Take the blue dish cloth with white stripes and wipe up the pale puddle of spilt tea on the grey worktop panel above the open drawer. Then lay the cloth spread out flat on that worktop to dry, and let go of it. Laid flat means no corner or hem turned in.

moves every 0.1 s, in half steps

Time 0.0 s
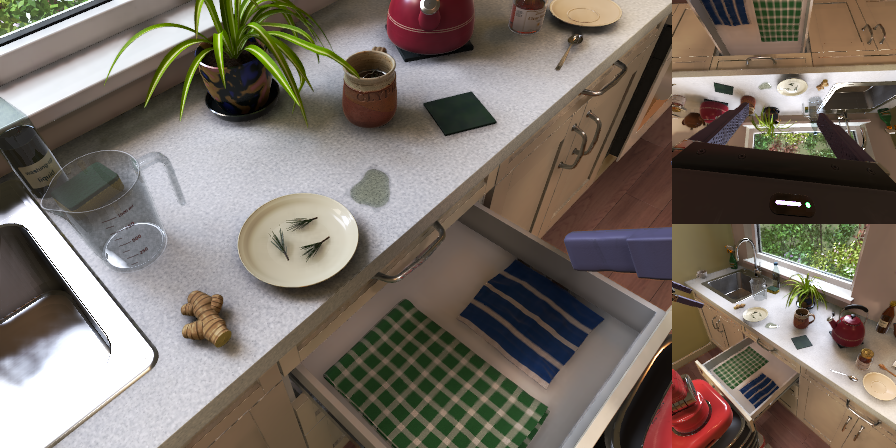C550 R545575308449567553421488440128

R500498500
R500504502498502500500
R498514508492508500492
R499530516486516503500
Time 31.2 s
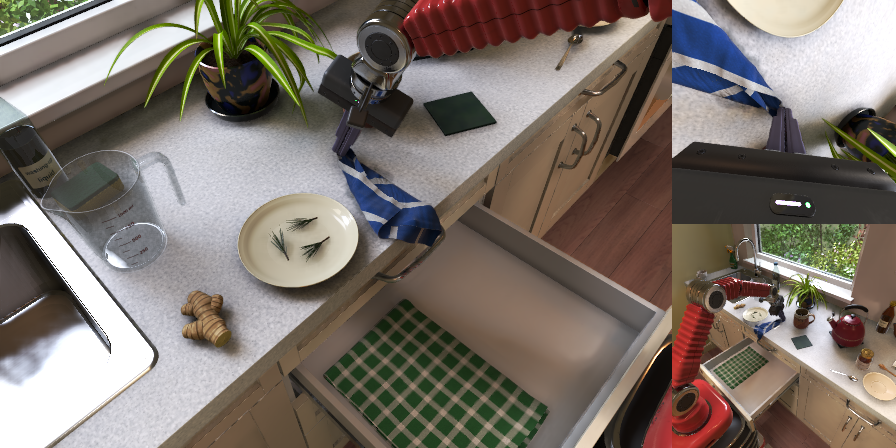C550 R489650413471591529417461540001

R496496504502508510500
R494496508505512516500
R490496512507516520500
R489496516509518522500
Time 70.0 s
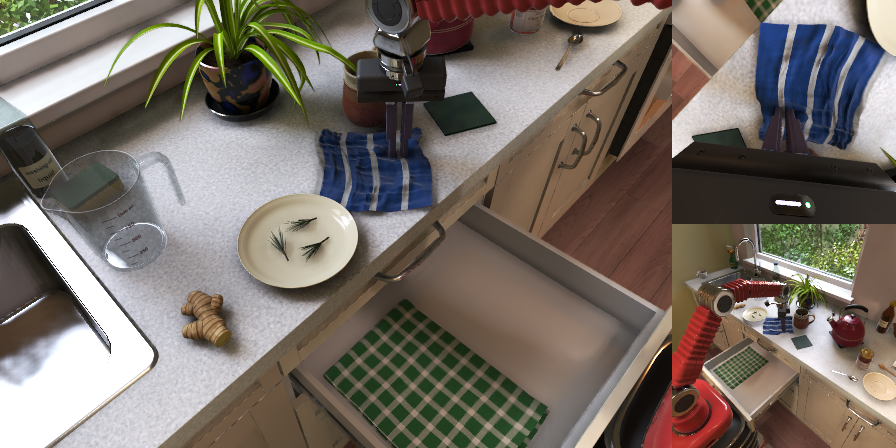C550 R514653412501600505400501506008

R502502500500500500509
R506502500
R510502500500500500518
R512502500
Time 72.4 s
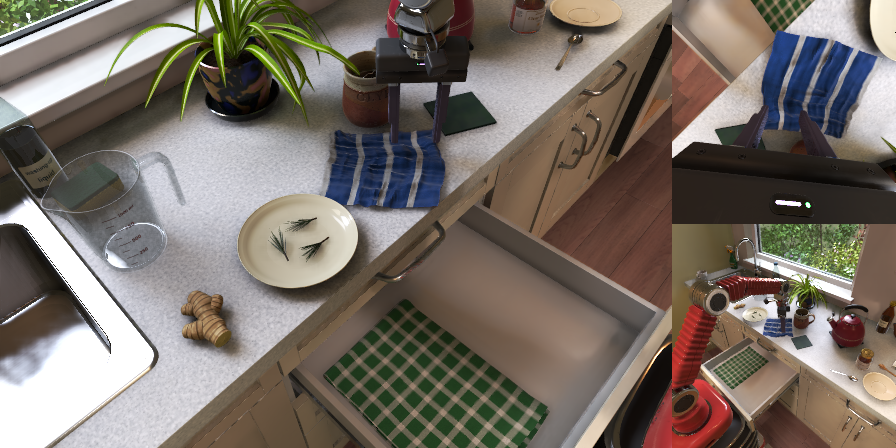C550 R521645412501600505400501506057

hold
R496496500508498500493
R490496498516498499479
R480494497524496499500
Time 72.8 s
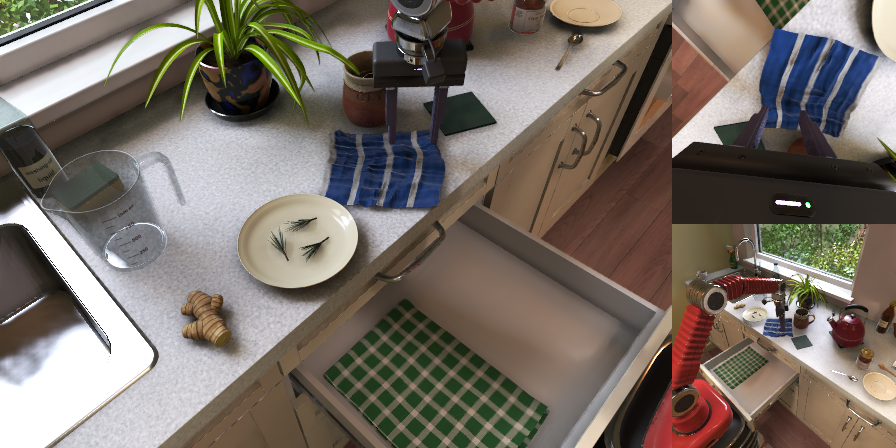C550 R519644412501599511400501505057

R474494499534496499460
R468494499544496500460
R462494499550494500460
R456496500552492500461
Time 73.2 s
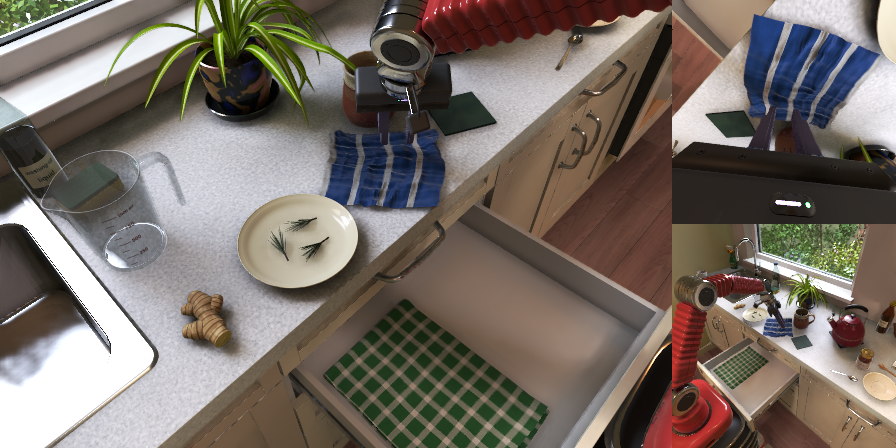C550 R512644412501590544400500501026

R450498502550490502500
R442500508548488504500
R436504512546486504500
R435508516542486502500
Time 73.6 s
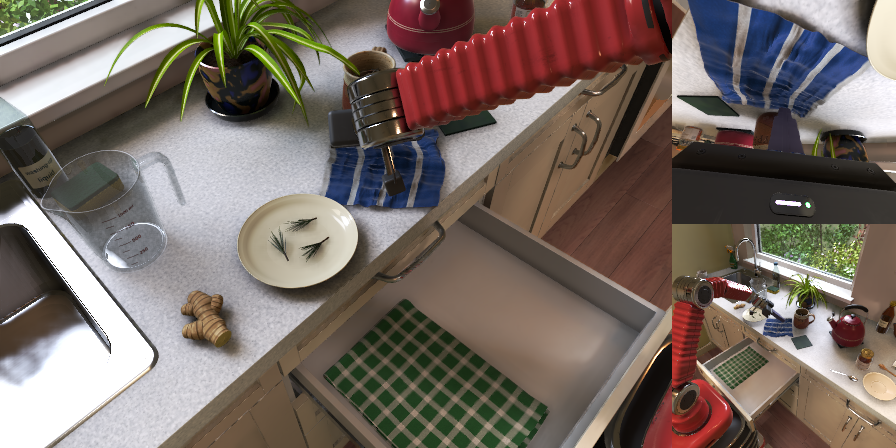C550 R499645414493570572400500491000

R437508520536486503500
R447506526526490503500
R461506529518494503500
R473508533
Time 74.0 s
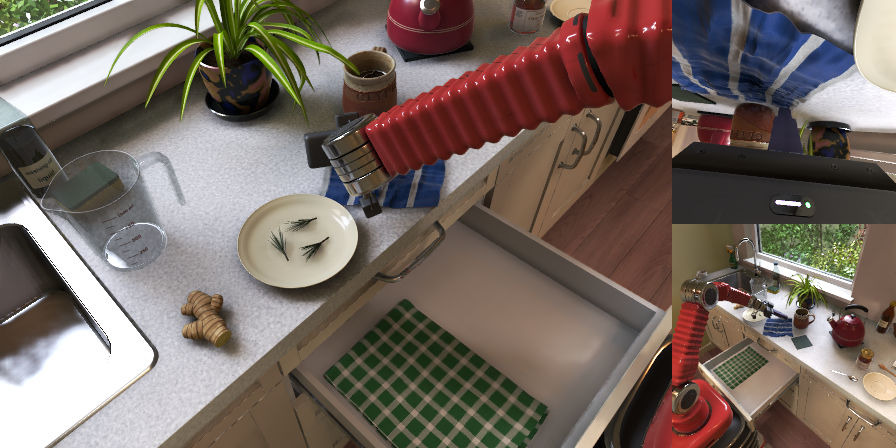C550 R489648419488556582401500485000

R483510531
R491512520
R496514510
R494510506
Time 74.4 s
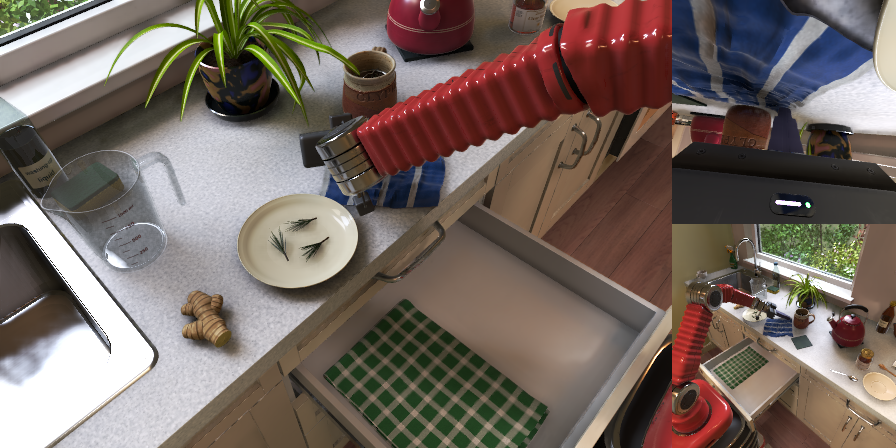C550 R487651423488556582401500485000

R490504508
R488502510
R486502513
R486500513
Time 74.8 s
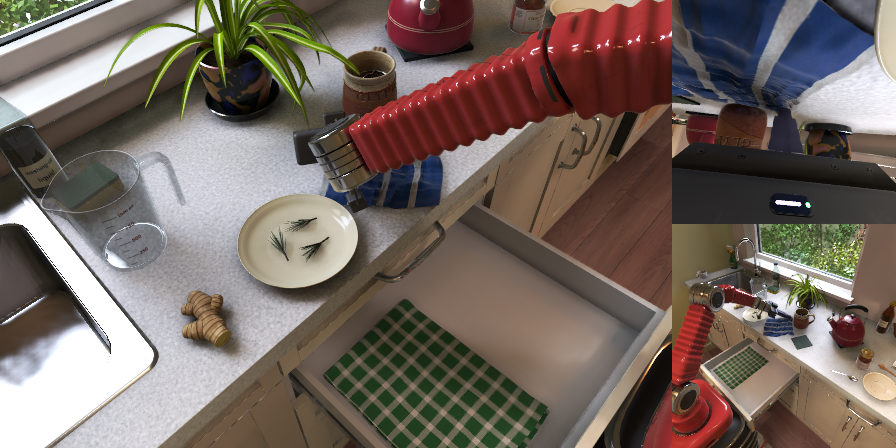C550 R484651425487556582401500485000

R490498512
R500492506
R512486500
R528482495
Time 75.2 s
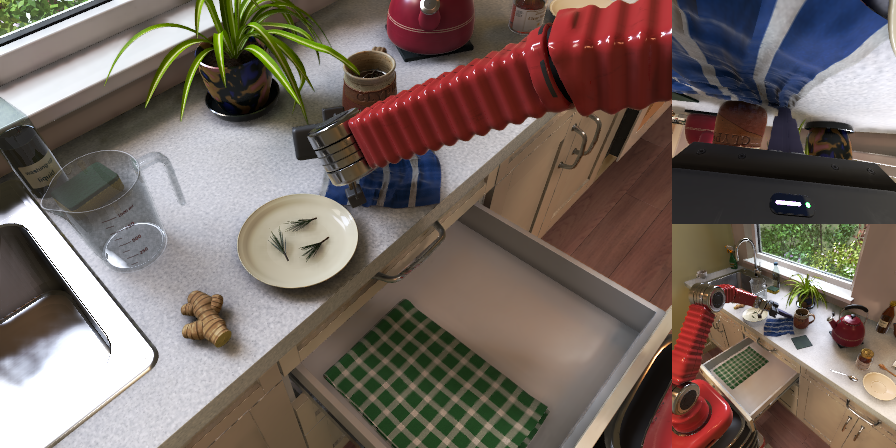C550 R484650427487556582401500485000

R542484488
R541484478494500502500
R535486467486502507500
R520488455476504511500
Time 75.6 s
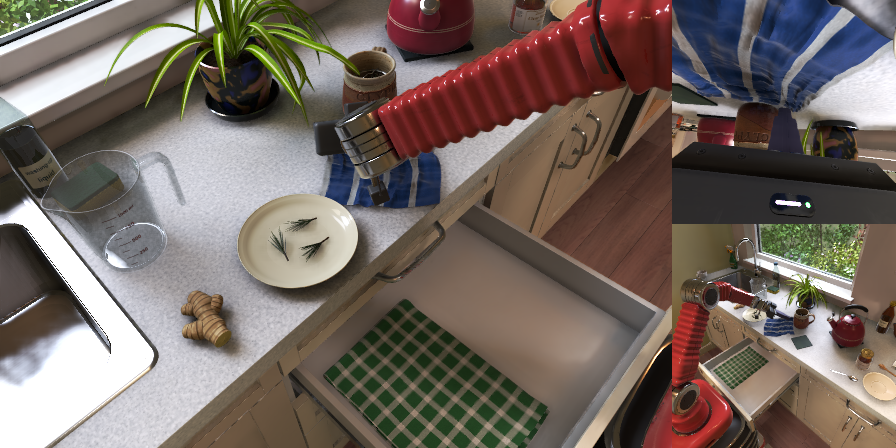C550 R493647421486561578401495486000

R508490444468504513500
R500492438465504515500
R496492438463504517500
R488496446459504518500
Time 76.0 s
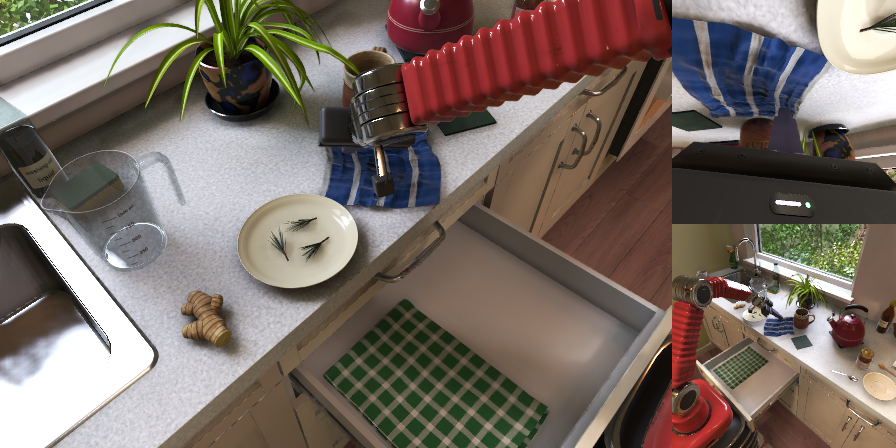C550 R492645408480577561402481492000

R482498453455504516500
R478502459453504516500
R477502465455504516500
R475504469455502516500
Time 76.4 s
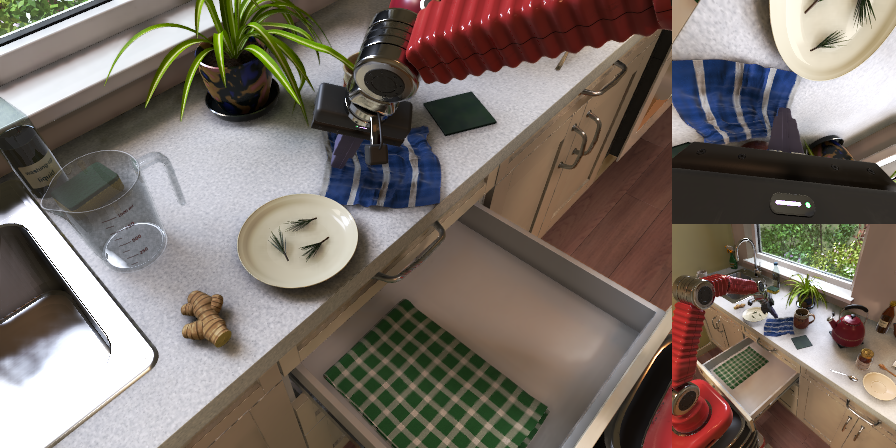C550 R488646401473589537405470502000

R475504469455502516500
R477506473458502514500
R481508477468502511500
R489516484478502507500
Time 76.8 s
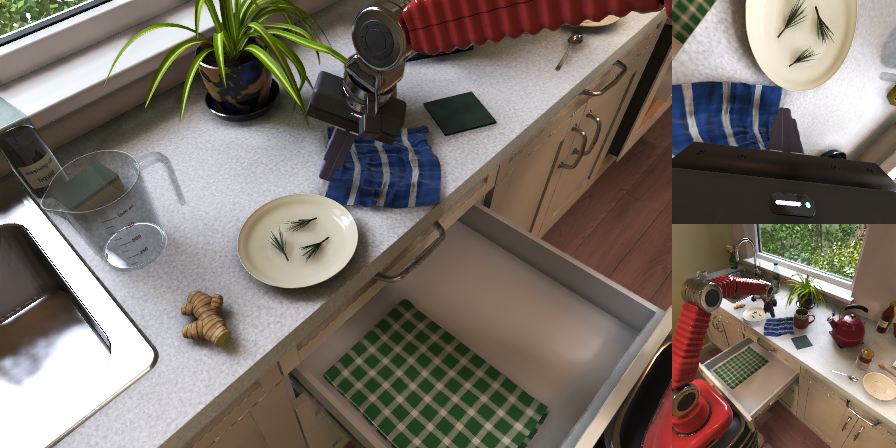C550 R483648395464593510408463515000

R494520490
R496520498496500502500
R496516498
R492510498
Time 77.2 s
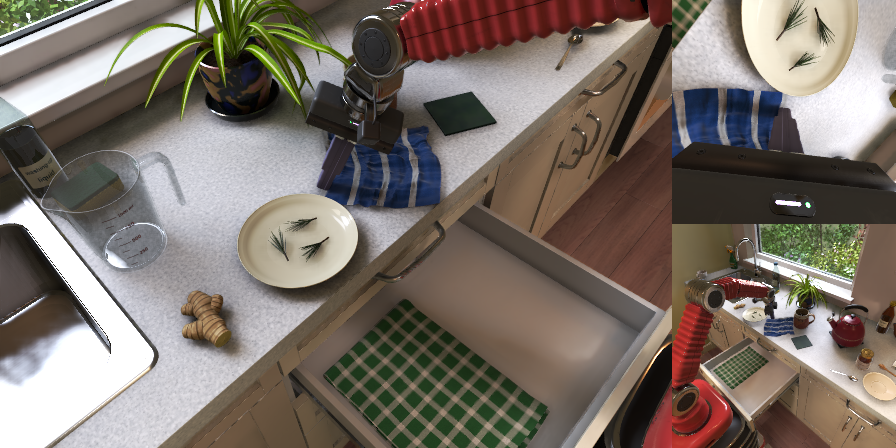C550 R481652394463593507409462516000

R486502497
R482500497
R482500497
R488490496
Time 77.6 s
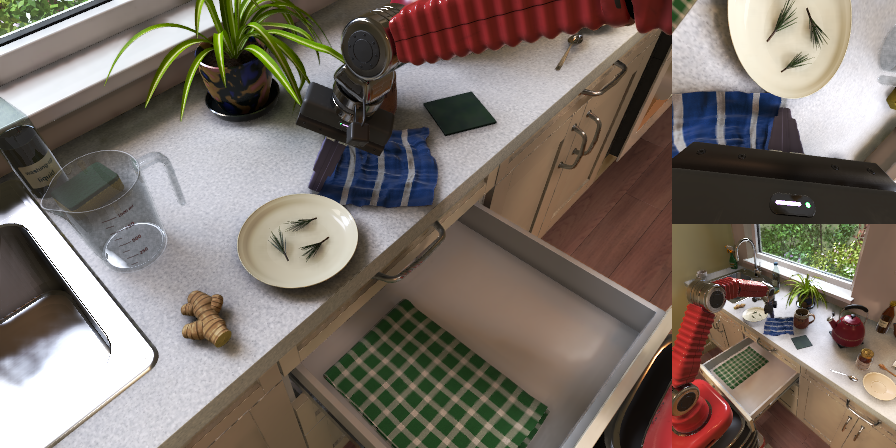C550 R478652393463593507409462516000

R496476498
R502462498500500500500
R510456496
R528454491
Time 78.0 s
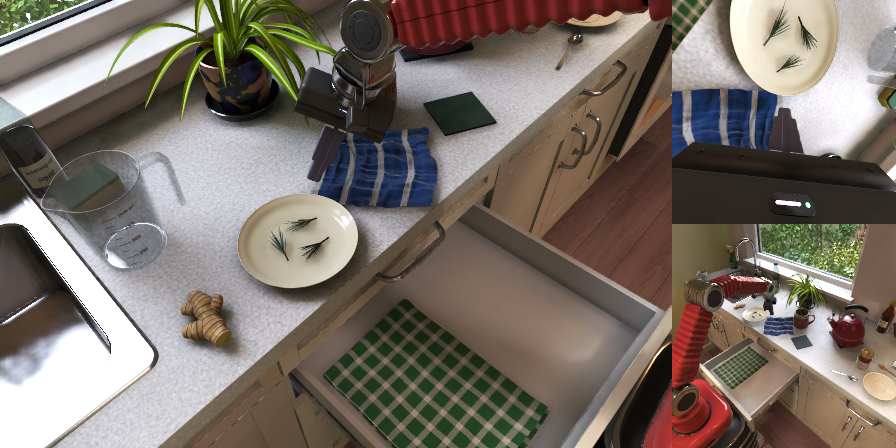C550 R479645393463593507409462516000

R544452488
R552454486
R554456486
R546464488
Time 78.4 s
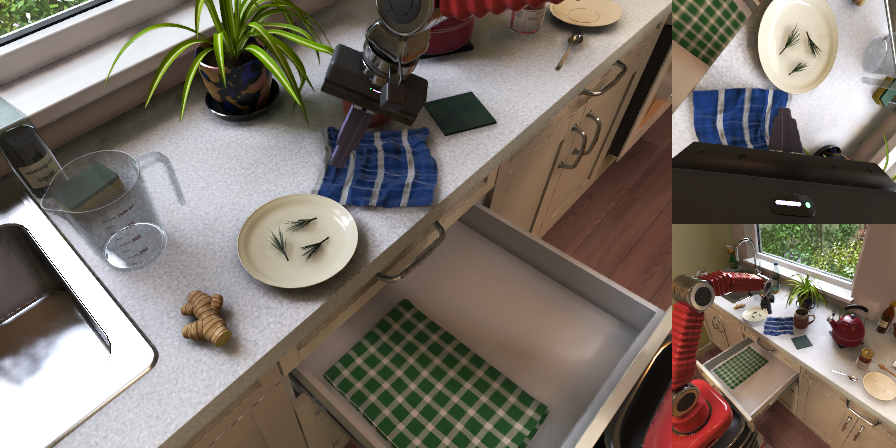C550 R490635390462592507409462516000

R534472491
R520484495
R508492498
hold
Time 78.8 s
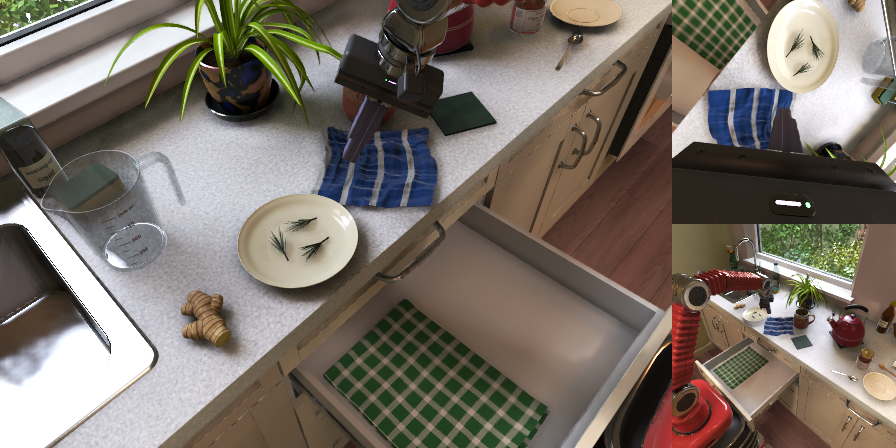C550 R493633389463593507409462516000

hold
R508490496500504500510
R516482491500512498520
R528468487500520498500
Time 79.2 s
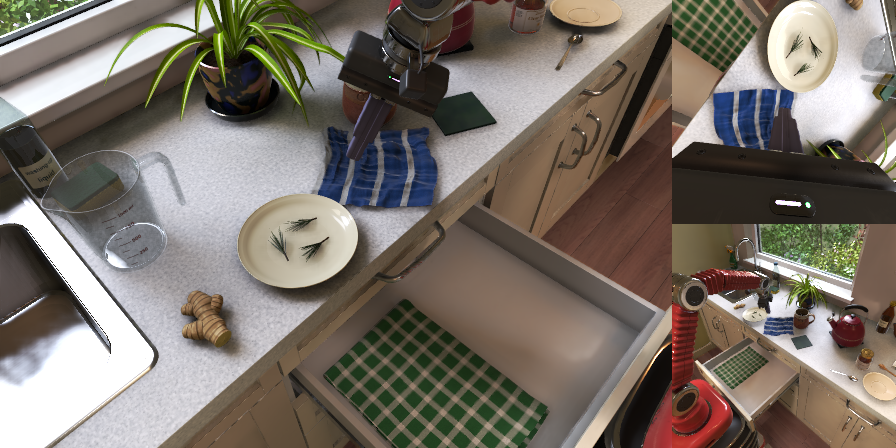C550 R495631388464593509410463522000

R535462485500524498536
R543454480500528498500
R545452478500532498538
R547450478500532498500
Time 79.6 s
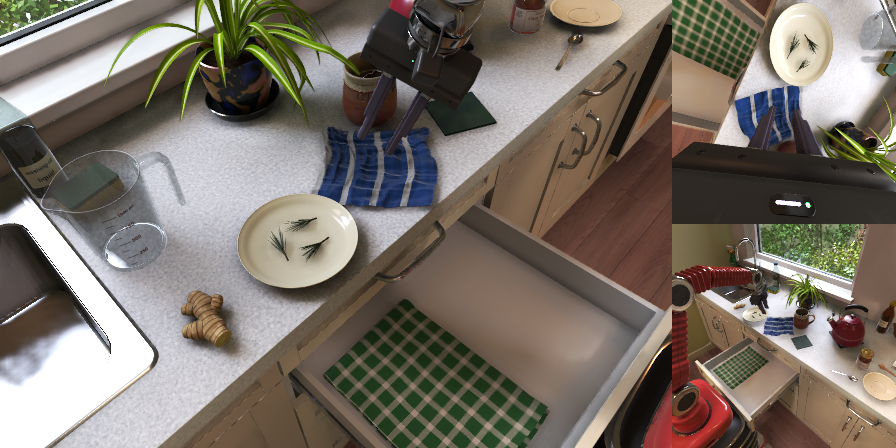C550 R505621384468593517416464540036

R547452480500530496533
R543454482500530496500
R539458483500528496521
R531468485500520498500
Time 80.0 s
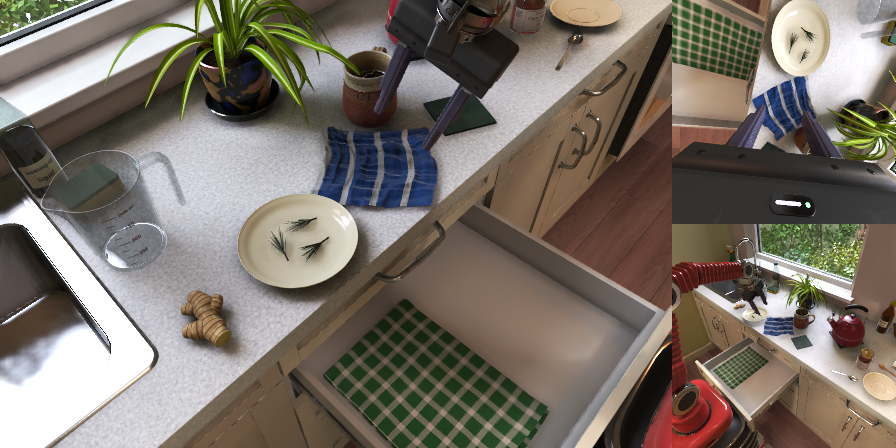C550 R513612380474594523426465557071

R522478491500514498500
R510488496
hold
hold
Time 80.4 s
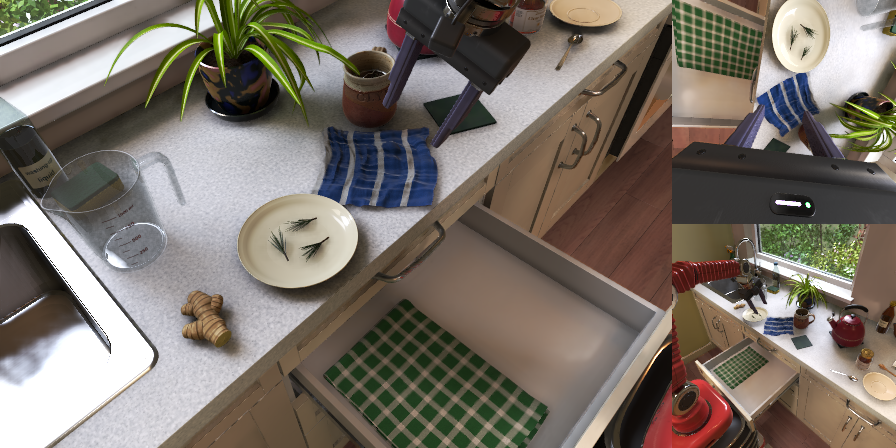C550 R515610379476594524428466560071

hold
hold
hold
hold
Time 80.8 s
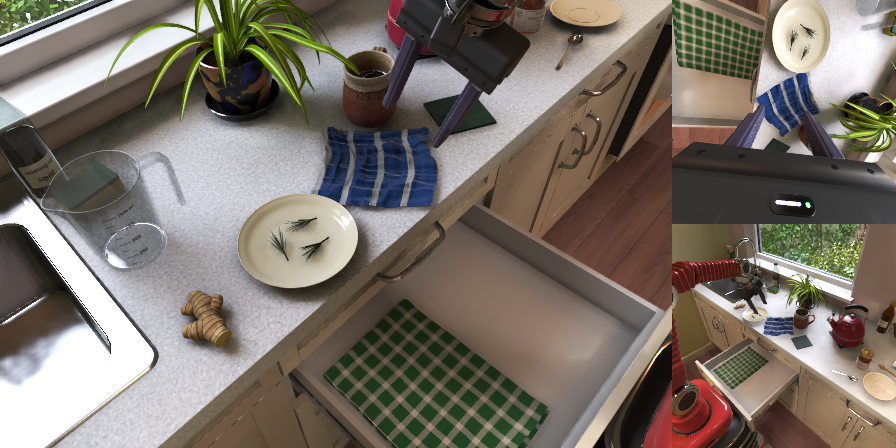C550 R515610379476594524428466560071

hold
hold
hold
hold
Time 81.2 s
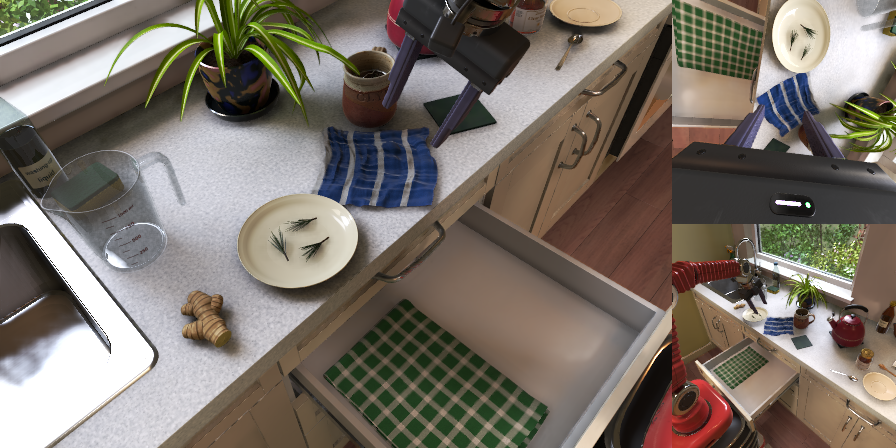C550 R515610379476594524428466560071

hold
hold
hold
hold
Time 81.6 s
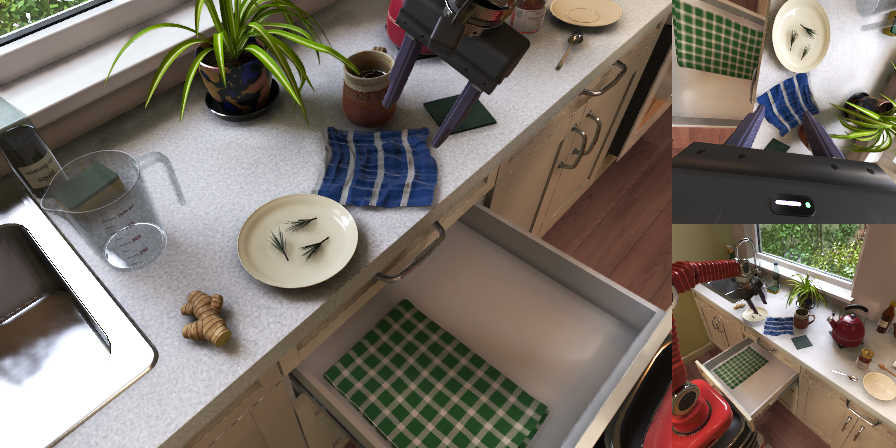C550 R515610379476594524428466560071

done
